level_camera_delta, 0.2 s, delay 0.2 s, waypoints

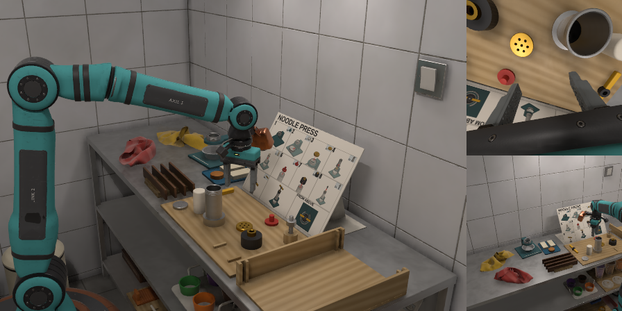R 20 638 1377, 0 100 1, -90 0 44, 72. Camera 767, 0 37 93, 100 0 0

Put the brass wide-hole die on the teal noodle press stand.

R512571440499492500500
